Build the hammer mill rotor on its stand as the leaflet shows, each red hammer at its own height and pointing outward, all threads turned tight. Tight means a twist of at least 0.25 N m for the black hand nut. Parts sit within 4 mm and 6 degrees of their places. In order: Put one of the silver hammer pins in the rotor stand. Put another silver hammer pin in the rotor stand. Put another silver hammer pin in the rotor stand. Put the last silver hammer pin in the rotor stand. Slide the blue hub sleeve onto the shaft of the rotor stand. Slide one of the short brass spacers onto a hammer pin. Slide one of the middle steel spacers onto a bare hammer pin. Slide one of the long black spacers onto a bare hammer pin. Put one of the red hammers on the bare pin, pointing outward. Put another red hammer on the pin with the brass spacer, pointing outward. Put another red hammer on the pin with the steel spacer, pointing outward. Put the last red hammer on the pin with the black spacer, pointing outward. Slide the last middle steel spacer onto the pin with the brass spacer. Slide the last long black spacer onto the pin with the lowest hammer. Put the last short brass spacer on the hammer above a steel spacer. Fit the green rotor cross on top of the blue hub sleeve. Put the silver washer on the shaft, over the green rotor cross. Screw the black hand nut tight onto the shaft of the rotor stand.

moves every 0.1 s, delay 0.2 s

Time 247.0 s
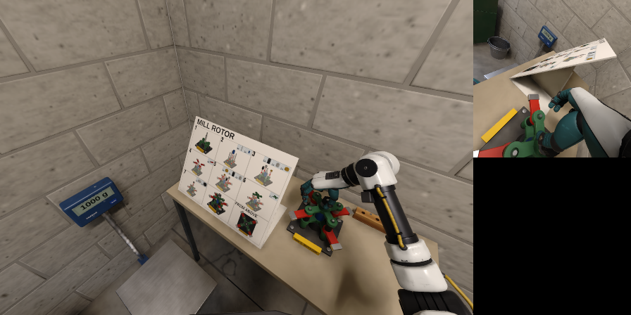C541 R568633347500600500409500542052t522515624i523582626m507581625r490540566l479539559e593615267

R495499507500495500500t490499499
R497499509t489499499
R500500510500498500500t488497500
R503500510t487496500
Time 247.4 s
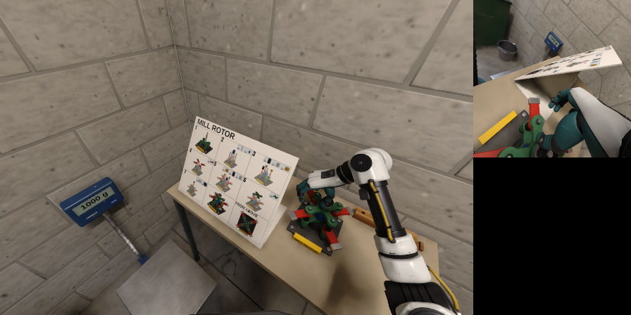C541 R565633348500600500406500534053t521513624i523582626m507581625r490540566l479539559e589616272

R505500509t488493500
R507500507t491490499
R508501505t495488500
R508500504t499487500
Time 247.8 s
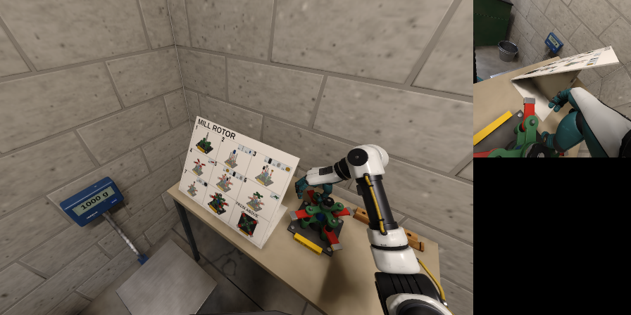C541 R566632352500600500405500532048t512518624i523582626m507581625r490540566l479539559e586616275

R508500502t502488500
R509499500t505489500
R509499498t507492500
R508499496t509494500
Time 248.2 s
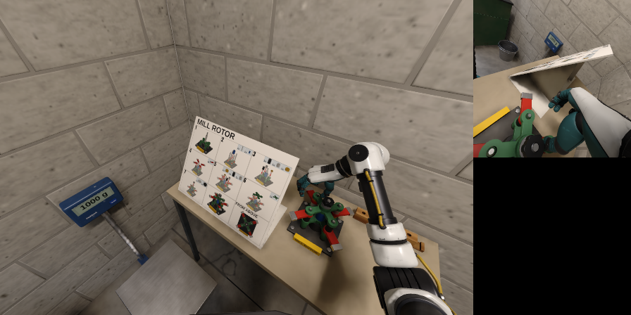C541 R568633354500600500405500532055t506511624i523582626m507581625r490540566l479539559e586615276

R507499495t509496501
R507499494t510498501
R506498492t510500501
R504498491t510502501
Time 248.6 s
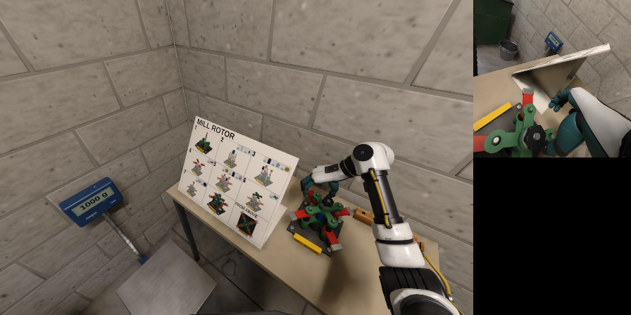C541 R571633353500600500405500532061t509506623i523582626m507581625r490540566l479539559e588613275

R502499490t510504500
R500499489t510506500
R498499489t508507500
R496498490t507509500
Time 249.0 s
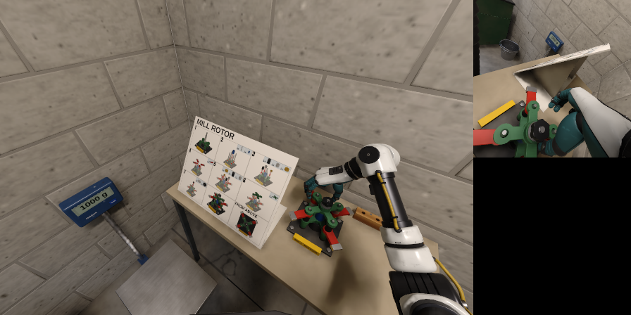C541 R573633351500600500405500532063t513504624i523582626m507581625r490540566l479539559e591612273

R495498491t505511500
R493498492t503512500
R492498493t502513500
R491498495t500513500
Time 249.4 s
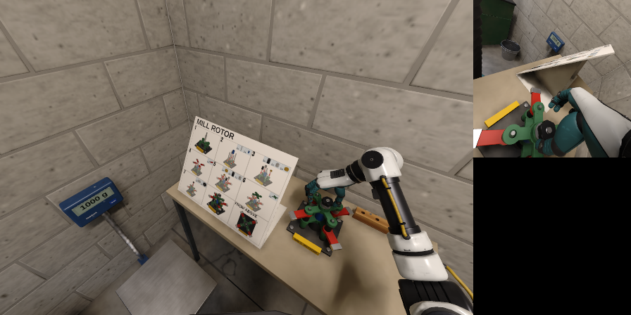C541 R573633348500600500405500532062t519504624i523582626m507581625r490540566l479539559e594612269

R491499497t498513500
R490499499t496511500
R490499501t494509500
R490498502t493507500
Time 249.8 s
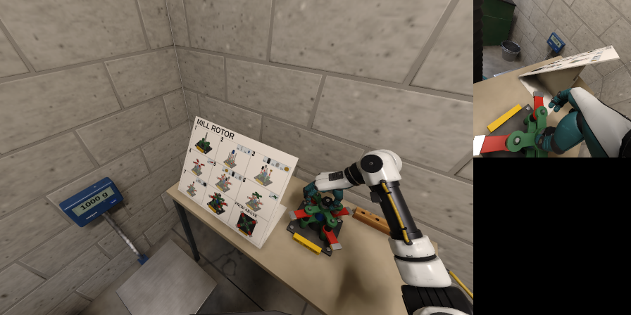C541 R571633346500600499405500532056t522511624i523582626m507581625r490540566l479539559e594613268

R491498504t492505500
R493498505t491503499
Rt492500499
R498499502t491498499
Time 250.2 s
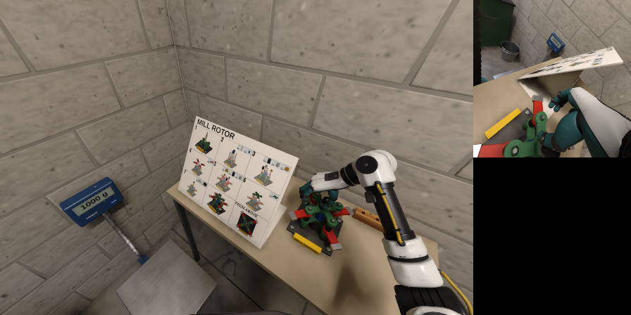C541 R567633346500600499405500532049t520517625i523582626m507581625r490540566l479539559e592615269

Rt491496500
Rt491494500
Rt491493500
R500499503t491492499
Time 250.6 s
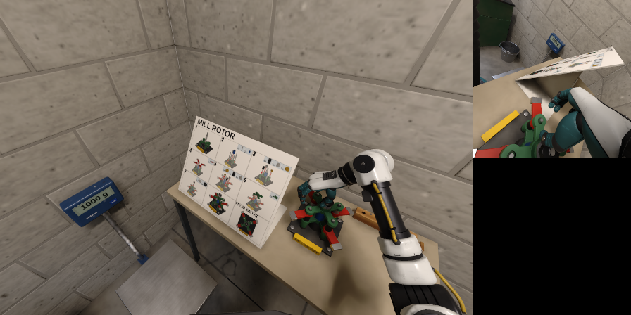C541 R566633347500600499405500532048t517519624i523582626m507581625r490540566l479539559e591616270

R498499506501499499500t491490499
R498500508t490489499
R499499510t490489499
R501499510t490488499
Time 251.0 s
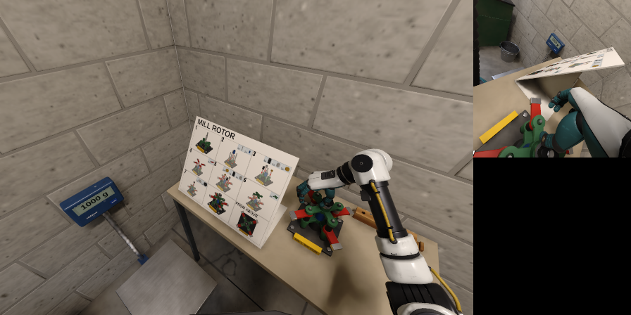C541 R565633348500600500405500532050t517517624i523582626m507581625r490540566l479539559e590616270

R503500510t490488499
R506500509t491486499
R507500507t493485499
R508501505t497485499
